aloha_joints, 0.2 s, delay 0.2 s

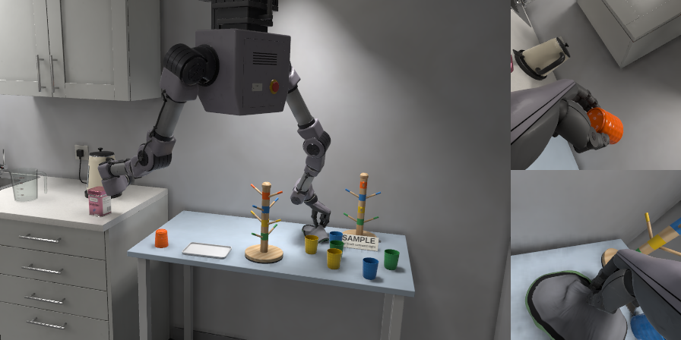R joints -26 27 55 -2 -53 135, 33 -618 846, 0 1 -100, -60 -80 -1, 1, tips 15 34 125, 21 51 126, 5 49 127, -12 43 55, -28 40 51. L joints 24 -2 52 102 -69 -12, 540 -25 1156, -25 -95 17, -97 26 0, 42, tips 15 -17 125, 23 -74 126, 5 -74 126, -12 -43 56, -28 -40 51. Torso joints 746. Base. Camera -996 1169 1568, 61 -76 -22, -78 -63 3
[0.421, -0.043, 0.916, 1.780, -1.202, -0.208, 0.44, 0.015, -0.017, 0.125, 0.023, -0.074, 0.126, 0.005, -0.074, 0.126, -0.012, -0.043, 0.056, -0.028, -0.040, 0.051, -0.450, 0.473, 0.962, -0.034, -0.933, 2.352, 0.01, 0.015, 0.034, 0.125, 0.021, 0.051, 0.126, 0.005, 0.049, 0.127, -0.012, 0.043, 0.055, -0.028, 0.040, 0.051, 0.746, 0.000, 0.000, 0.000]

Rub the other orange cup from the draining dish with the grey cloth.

[0.422, -0.043, 0.915, 1.780, -1.203, -0.208, 0.28, 0.018, -0.050, 0.116, 0.022, -0.057, 0.122, 0.005, -0.058, 0.120, -0.012, -0.043, 0.056, -0.028, -0.040, 0.051, -0.365, 0.457, 0.774, -0.063, -0.823, 2.339, 0.00, 0.017, 0.055, 0.118, 0.020, 0.037, 0.120, 0.005, 0.037, 0.120, -0.012, 0.043, 0.056, -0.028, 0.040, 0.051, 0.746, 0.000, 0.000, 0.000]
